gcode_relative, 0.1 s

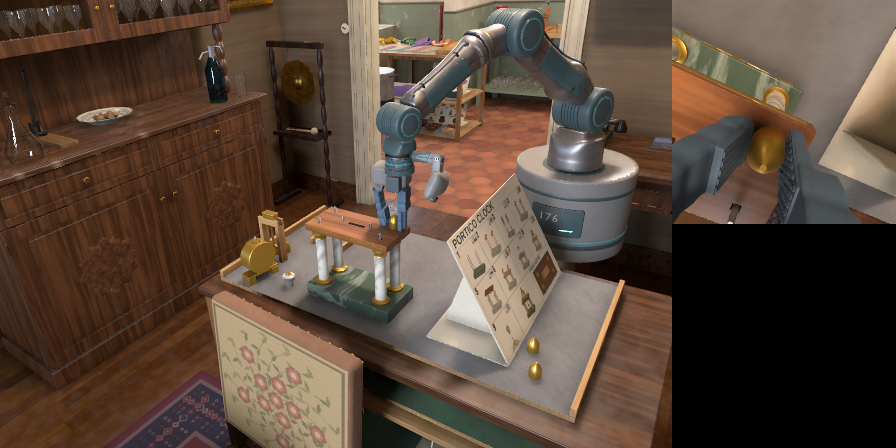R 665 -247 235, 0 0 -100, -15 99 0, 25. Base. Camera 1617 285 796, -71 -54 -45, -58 81 -6

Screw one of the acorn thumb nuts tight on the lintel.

G91 G1 X2.9 Y-0.7 Z-0.1 A0.1 B-0.2 C-11.9 S12.6
